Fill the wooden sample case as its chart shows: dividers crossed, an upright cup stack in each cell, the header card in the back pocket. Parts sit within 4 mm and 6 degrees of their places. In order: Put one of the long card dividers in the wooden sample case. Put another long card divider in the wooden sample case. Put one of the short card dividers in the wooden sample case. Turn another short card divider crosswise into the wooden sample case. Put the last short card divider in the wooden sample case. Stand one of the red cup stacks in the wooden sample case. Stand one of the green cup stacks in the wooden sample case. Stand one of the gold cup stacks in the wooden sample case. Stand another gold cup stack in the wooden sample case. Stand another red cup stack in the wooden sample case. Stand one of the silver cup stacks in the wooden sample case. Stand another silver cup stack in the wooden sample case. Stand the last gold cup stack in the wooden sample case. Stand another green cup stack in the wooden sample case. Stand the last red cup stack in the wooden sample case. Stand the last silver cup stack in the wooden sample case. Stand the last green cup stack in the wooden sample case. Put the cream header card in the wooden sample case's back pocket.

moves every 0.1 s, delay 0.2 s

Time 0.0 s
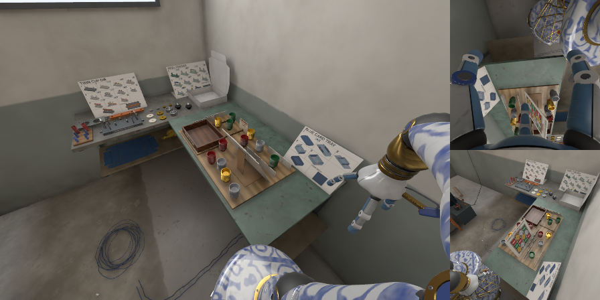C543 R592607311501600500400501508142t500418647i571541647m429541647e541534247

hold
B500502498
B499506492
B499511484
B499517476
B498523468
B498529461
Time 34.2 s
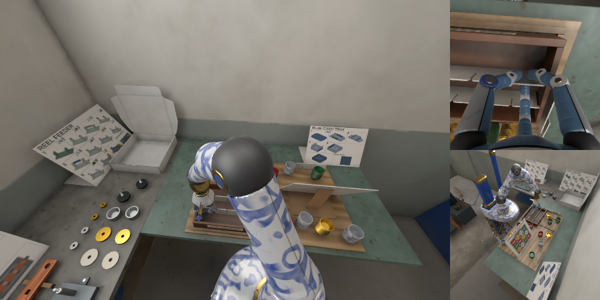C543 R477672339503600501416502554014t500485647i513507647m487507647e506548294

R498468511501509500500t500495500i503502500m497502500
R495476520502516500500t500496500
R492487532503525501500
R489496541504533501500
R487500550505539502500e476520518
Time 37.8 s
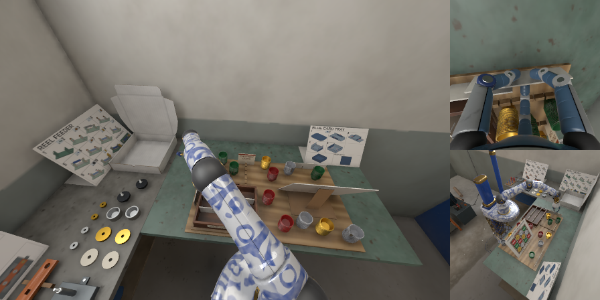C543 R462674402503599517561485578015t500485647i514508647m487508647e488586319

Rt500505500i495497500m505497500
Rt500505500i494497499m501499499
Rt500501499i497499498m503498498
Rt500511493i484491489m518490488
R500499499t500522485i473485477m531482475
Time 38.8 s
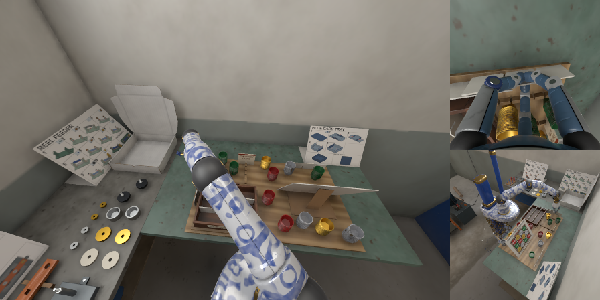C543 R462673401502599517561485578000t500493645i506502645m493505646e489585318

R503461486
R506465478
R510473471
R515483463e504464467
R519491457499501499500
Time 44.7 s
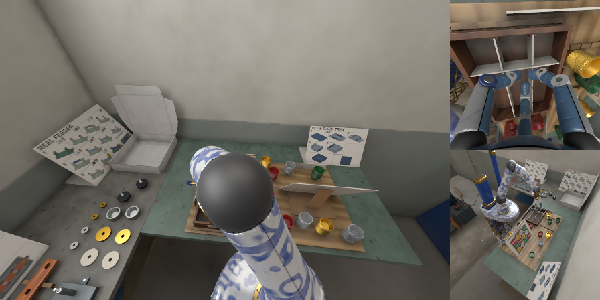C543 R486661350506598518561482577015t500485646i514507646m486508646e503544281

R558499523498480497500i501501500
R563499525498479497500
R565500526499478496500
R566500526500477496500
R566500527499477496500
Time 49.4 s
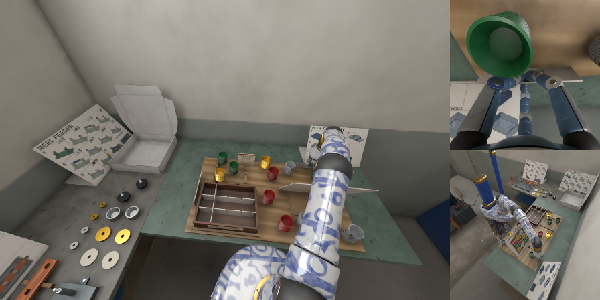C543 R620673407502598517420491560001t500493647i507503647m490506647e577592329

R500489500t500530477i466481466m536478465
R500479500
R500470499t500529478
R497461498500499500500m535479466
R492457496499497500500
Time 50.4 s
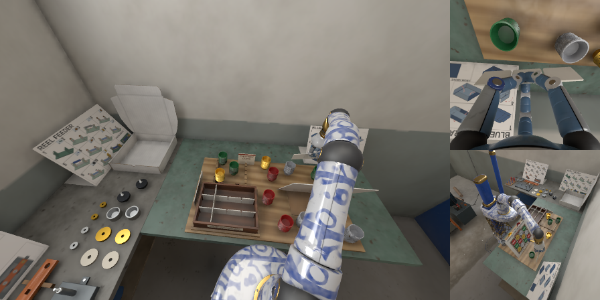C543 R612649403502599516414493551000t500495646i506503646m492506646e572576324

R447499473497480499500
R447500473497480499500
R446500473496480499500
R447500473496480499500
R447500473497480499500
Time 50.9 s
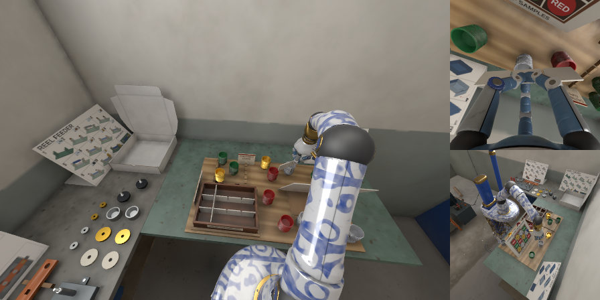C543 R585647389501599513402498518000t500495646i506503646m492506646e558555312

R446500473497480499500
R446500473497480499500
R446500473497479500500
R447500473497479500500
R447500473497480500500
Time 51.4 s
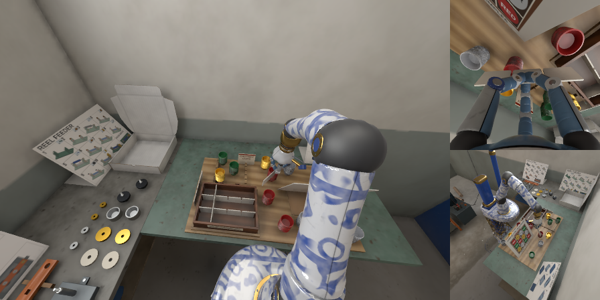C543 R557648375500600509402501482000t500495646i506503646m492506646e548545301

R447500474497480500500
R447499474498480500500
R447499474498480501500
R447500474497480501500
R448501475497480501500
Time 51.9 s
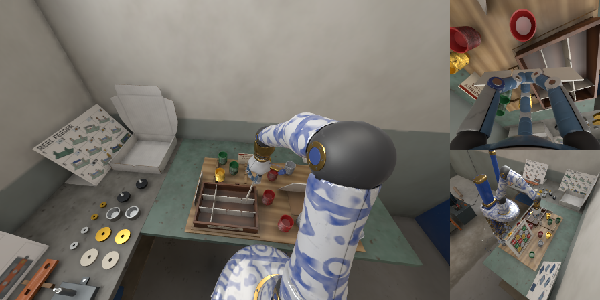C543 R529647361498600505415501448000t500495646i506503646m492506646e540540291

R454504477498482501500
R461508480499485501500
R472516486499489501500
R481522491499493501500
R490520495499496501500
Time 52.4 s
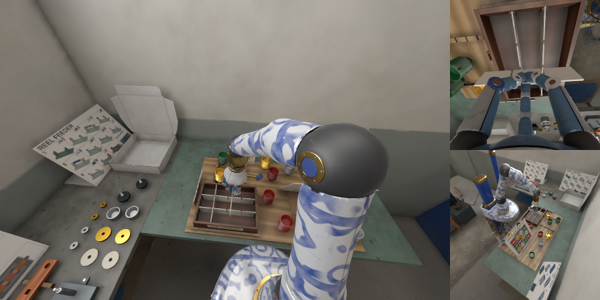C543 R505650349497600501435499424000t500495646i506503646m492506646e534538288

R496513498
R499507499
hold
hold
hold
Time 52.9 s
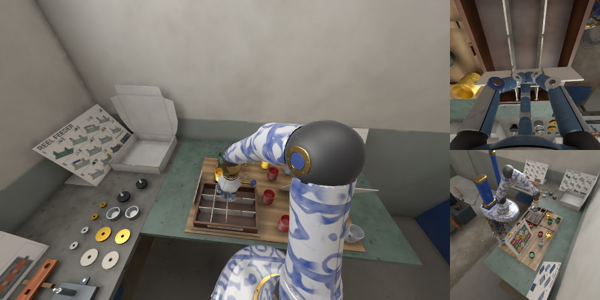C543 R501658347496600500439498421000t500495646i506503646m492506646e533541293

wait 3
R501501500500501500500
R501502500501502500500
R502504501501503500500
R502504501501503500500
R501504500500502500500
R500503500
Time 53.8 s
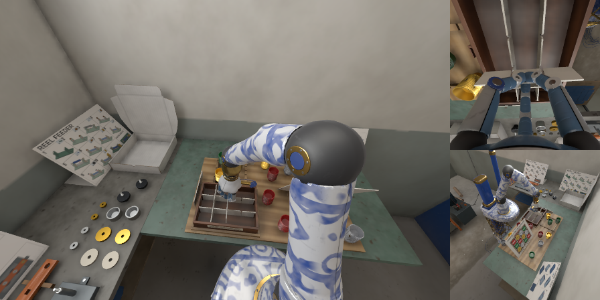C543 R502659347496600501437498422000t500495646i506503646m492506646e533541293

R500504500
R500506500
R500508500
R500508500
R500509500
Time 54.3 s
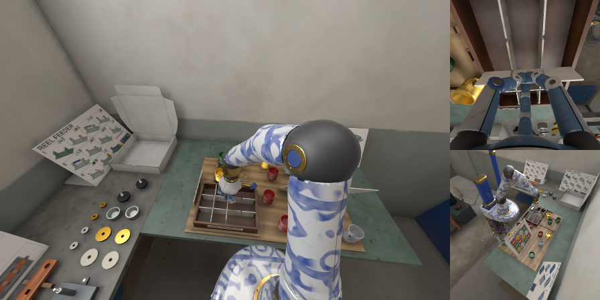C543 R502661347496600501436498423000t500495646i506503646m492506646e532541295

R500511500
R500512500
R501512500
R500512500
R501511499m535478466
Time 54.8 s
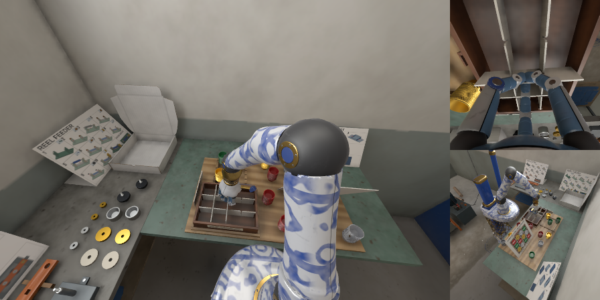C543 R502666347496600501436498423000t500495646i506503646m492506646e532543299

R501510499
R501505500t500523485i473485477m528482477
R500502500t500508496i490494494m511493494
R500502500t500499500i501500500m500501500
Ri501501500m499501500
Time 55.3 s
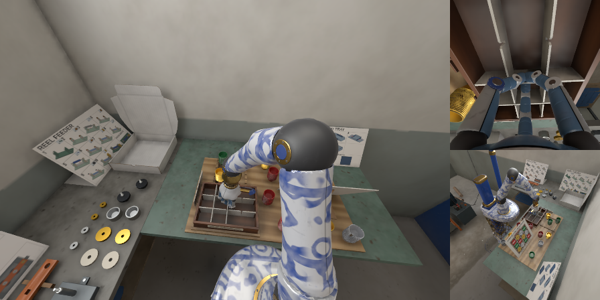C543 R502671347496600501436498423000t500495646i506503646m492506646e531545302

Rt500499499i501501499
Rt500498499i501501499m499500499
Rt500495500i504502500m497502499
Rt500495500i504503500m496501499
Rt500496501
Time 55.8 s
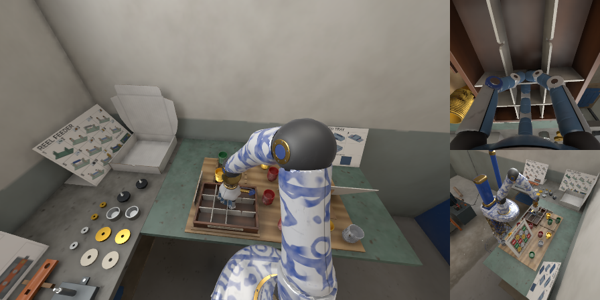C543 R502672347496600501436498423005t500491646i509504646m489508647e531546302

Rm499499500
Rt500498500
R501499500t500499500i501501501
R500494500
R499487501500502500500m501500500
R497476503500506500500
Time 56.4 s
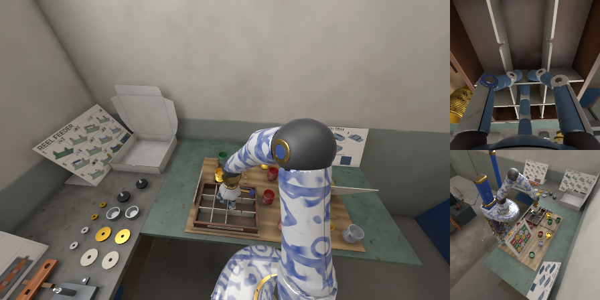C543 R502672347496600501436498423014t500485647i513507646m487508646e531545302

R495469505499512500500t500497500i502501500m498501501
R491470509499520500500t500496500i504502500m496502501e493493485
R488477513499527500500t500496500i503502500
R484486516498535500500m498501500
R483494518498540499500
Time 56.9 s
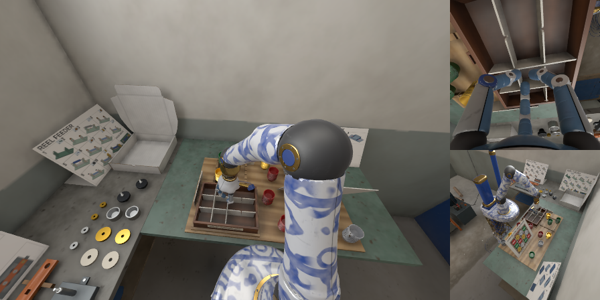C543 R500660349496600501424498435018t500483647i515508647m486508647e530542296

R481499519499542499500
R481500520499543500500
R482500520499544500500
R482501520499544500500
R481500519500543499500
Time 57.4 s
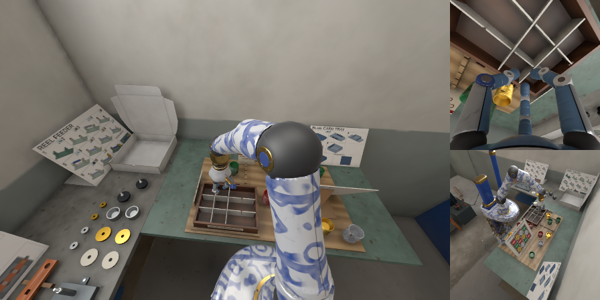C543 R491656359497600501400497500022t500481647i516509647m484509647e522545300

R481500519500543499500
R481500519500543500500
R481500520500544500500
R481499520500544500500
R481500520500543500500
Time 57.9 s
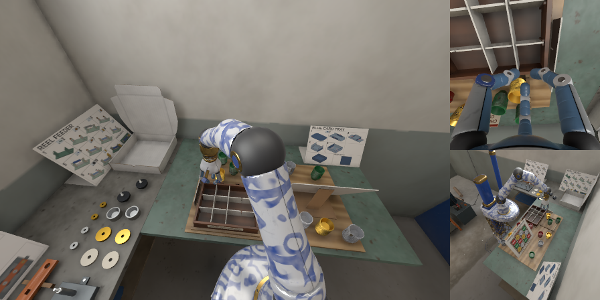C543 R481657369499600500430499571022t500481647i516509647m484509647e512552305

R482500520500543500500
R482500519501543499500
R482500519501542499500
R482500518501540500500e480521507
R485500515500534500500
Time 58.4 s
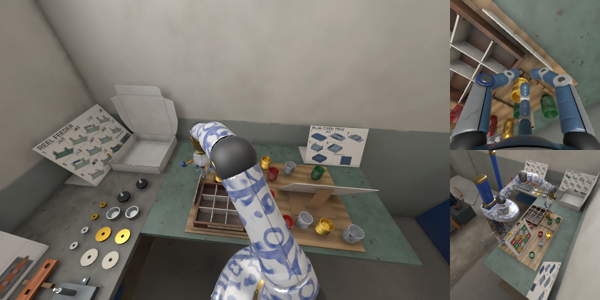C543 R471656379500600500501500600022t500481647i516510647m484509647e502562310

R488499511500527500500
R492500508501519500500
R496500505501511500500
R498500502501505500500
R500500501
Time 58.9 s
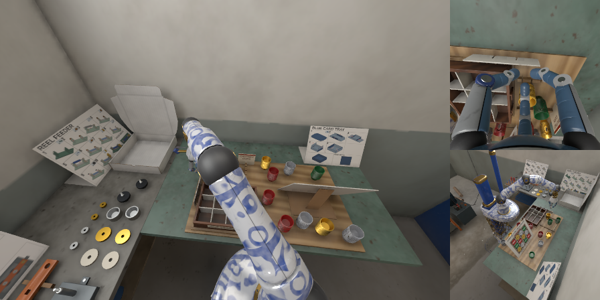C543 R464657386500600500554500584022t500481647i516510647m484509647e494571314

hold
hold
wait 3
R500502500
R500506500500501500500
R500512500499502500500
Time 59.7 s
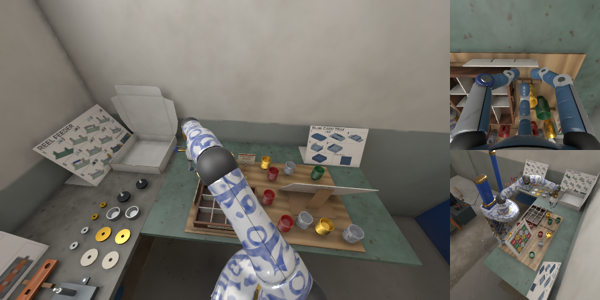C543 R464657387500600500558500582022t500481647i516510647m484509647e494572314

R500517500499502500500
R500523500500502500500
R500526499
R500524499
R500520500
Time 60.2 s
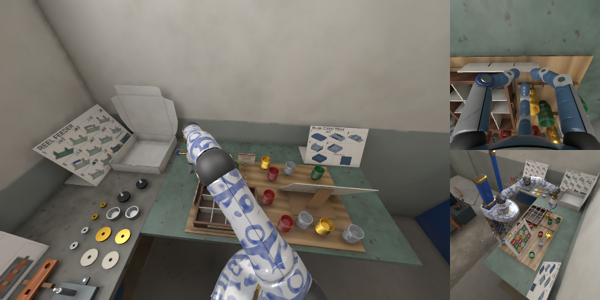C543 R464666387500600499560500580022t500481647i516510647m484509647e492576316

R500514500
R500509500t500503500i497498500m503498500
R501505500t500505500i495497500m505497500
R502502500t500505500
Rt500505500i495497500m505497500
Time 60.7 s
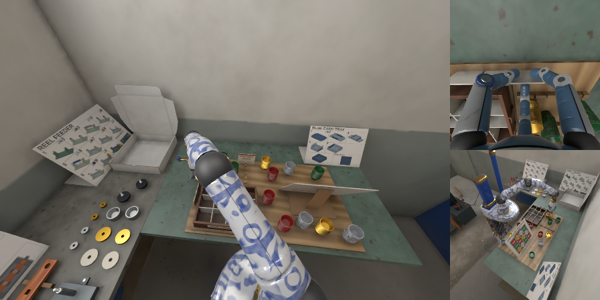C543 R464674387500600500560500580019t500482647i515509647m485509647e492579317

Rt500505500i495497500m505497500
R500500500t500505500i495497500m505497500
Rt500505500i494497499m501499499
Rt500502499i497499498m503498498
Rt500512493i484492489m518490488
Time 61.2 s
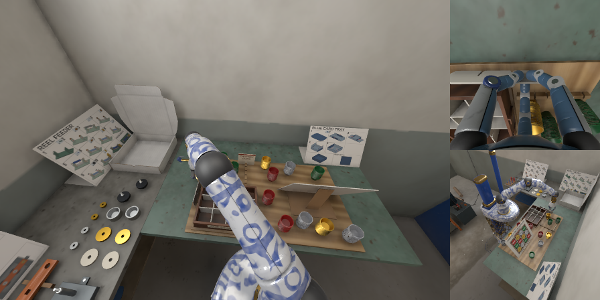C543 R464674387500600500560500580006t500489647i509505648m490506648e492579317

R500499500t500522485i473485477m531482475
R500495500t500528479i466482467m537479464
R500489500i467483469
R500479500t500526481i467482468m536479466
R501470499
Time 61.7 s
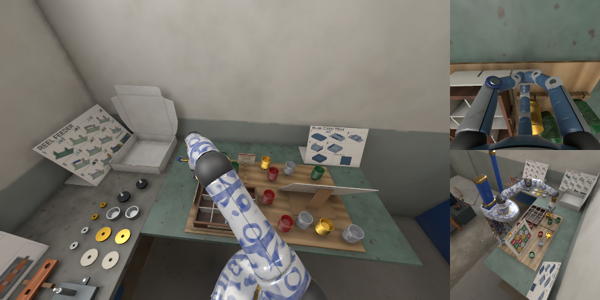C543 R464673387500600500560500580000t500493645i506502645m492505646e492578317

R505463497t500526481
R510461495i467483468m535480466
R519466491
R528475486
R538486480
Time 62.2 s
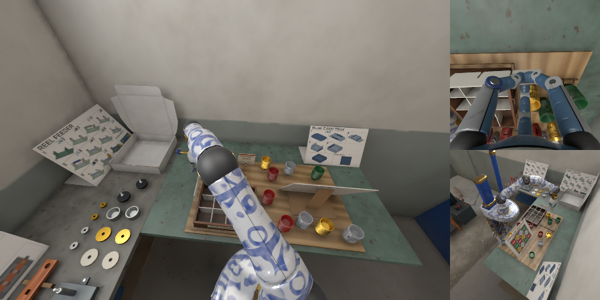C543 R466658386500600500560500580000t500493645i506501645m493505646e495570313

R546494476499501499500
R551498474e519472478
R553499473
R552500472499500498500
R552500473
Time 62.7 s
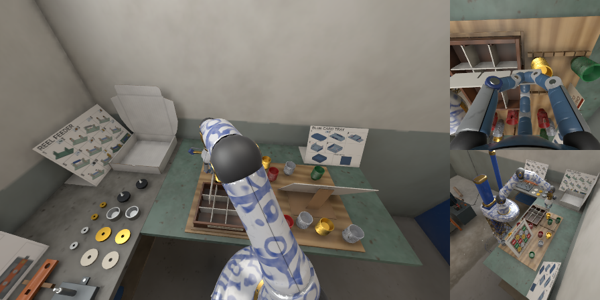C543 R486651375500600500561500579000t500493645i506501645m493505646e504554303

R547501476
R541503479
R531510484
R521517489
R512517494500500499500
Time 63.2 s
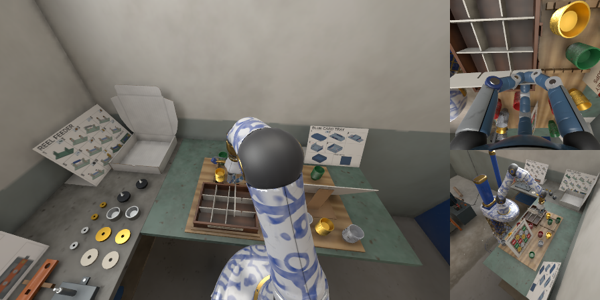C543 R511651363502600500561499579000t500493645i506501645m493505646e516544294

R505513497
R501506499500500499500
R500502500
hold
hold
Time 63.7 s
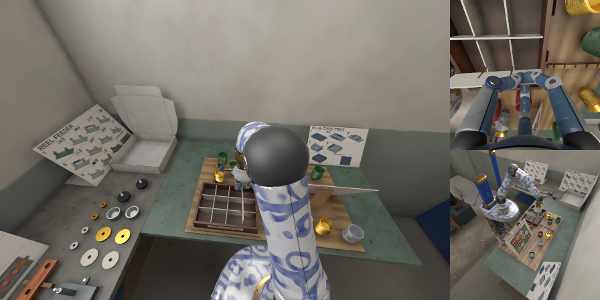C543 R517658359503600500561498579000t500493645i506501645m493505646e517545296

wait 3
R500501500500501500500
R500503500500502499500
R501505500500502499500
R501506500501502499500
R501505500
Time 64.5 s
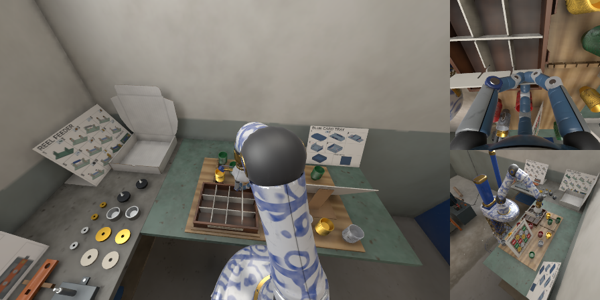C543 R517659359504600500562498578000t500493645i506501645m493505646e516545296

R500504500500501500500
R500505500
R500506500
R500507500
R500508500
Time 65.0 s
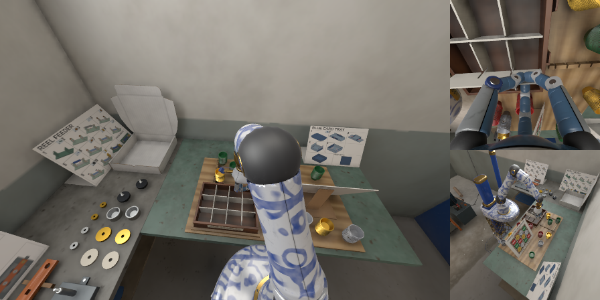C543 R518662359504600500564497577000t500493645i506501645m493505646e515546297

R500510500
R500511500
R500512500
R500512500
R500511500
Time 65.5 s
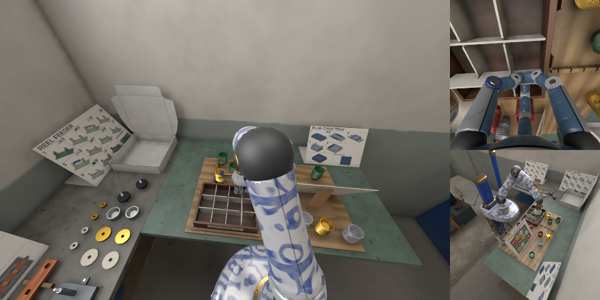C543 R518667359504600500564497577000t500493645i506501645m493505646e514548300

R500510499
R500508500
R500505500t500520486i473486477m528483476
R500503500t500507496i490495494m511494494
Rt500499500i501500500m500501500
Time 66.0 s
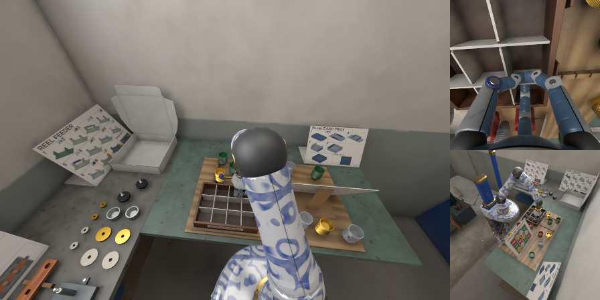C543 R517673359504600500564497577000t500493645i506501645m493505646e513550303

Rt500499500i501501500m499501500
Rt500499500i501501500
Rt500498499i501501499m499500499
Ri502502499m498501499
hold
Ri502501500
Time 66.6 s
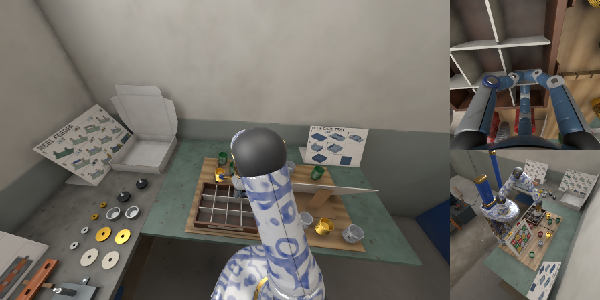C543 R517673359504600500564497577005t500490645i508503645m490507647e513551304

Rt500499501i502502501
Rt500498501i502502501
Rt500497501i502502501
R500497500i502502501
R500494500m499500501
R500488500t500499501
R501482500t500496501i503503501m496502501
